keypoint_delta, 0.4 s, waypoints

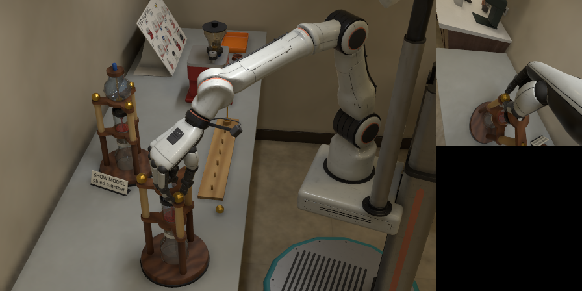R -112 917 1047, -1 100 0, -83 0 -55, 8, tips 17 46 176, 26 86 178, 9 63 99, -14 59 88, -31 58 79. Base. Camera 1244, 0 59 81, 100 1 0

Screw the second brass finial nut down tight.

R501500499506500505493499496t504494500i496506500m500500500r500500500l500500500 B500500500
